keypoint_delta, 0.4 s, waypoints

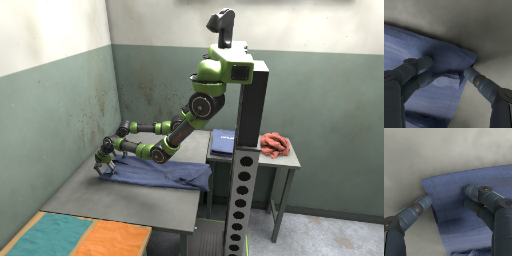R -481 908 1345, 0 100 0, 96 0 -27, 46, tips 0 -32 146, 12 31 147, -12 31 147. L -510 908 1148, 0 100 0, -100 0 3, 46, tips 0 32 146, 12 -31 146, -12 -31 147. Base. Camera 1760, 1 46 89, 100 -2 0

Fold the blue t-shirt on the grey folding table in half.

R500514500496500501505500499t500501500i500500500m500500500 L500514500496500501505500501t500500500i500499500m500500500 B500500500
